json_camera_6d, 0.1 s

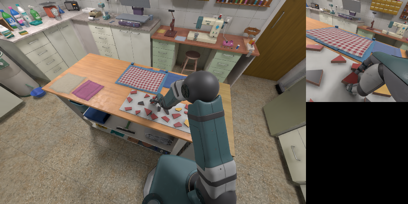R 11 -1 888, -45 41 79, 27 -79 56, 18, tips 16 23 125, 15 69 126, 6 44 68. Base. Head 19 53. Camera 733, 0 -60 -80
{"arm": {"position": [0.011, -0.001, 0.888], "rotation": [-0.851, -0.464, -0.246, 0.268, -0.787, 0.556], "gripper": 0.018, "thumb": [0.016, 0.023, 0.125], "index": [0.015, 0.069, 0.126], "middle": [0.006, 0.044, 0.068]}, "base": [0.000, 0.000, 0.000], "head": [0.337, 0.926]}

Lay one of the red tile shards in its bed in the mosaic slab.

{"arm": {"position": [0.012, 0.001, 0.889], "rotation": [-0.690, -0.636, -0.346, 0.422, -0.742, 0.521], "gripper": 0.003, "thumb": [0.016, 0.028, 0.124], "index": [0.016, 0.064, 0.125], "middle": [0.006, 0.044, 0.069]}, "base": [0.000, 0.000, 0.000], "head": [0.337, 0.926]}
